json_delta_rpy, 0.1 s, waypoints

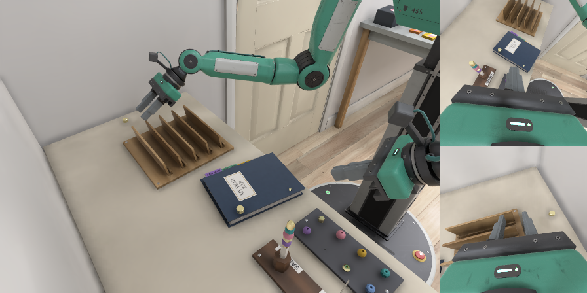R 569 -566 99, 80 -15 -57, -18 -98 0, 38. L 460 10 220, 14 -73 -67, -98 -18 0, 0. Base. Camera 851 152 617, -46 -58 -67, -77 64 -2

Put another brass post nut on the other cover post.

{"right": {"position": {"x": 3.1, "y": -79.6, "z": -2.2}, "rotation": {"roll": 0.1, "pitch": 0.1, "yaw": -8.4}, "grip": 0.37}, "left": {"position": {"x": 0.0, "y": 0.9, "z": 0.0}}, "base": {"forward": -0.1, "left": 0.1, "turn_left": 0.0}}
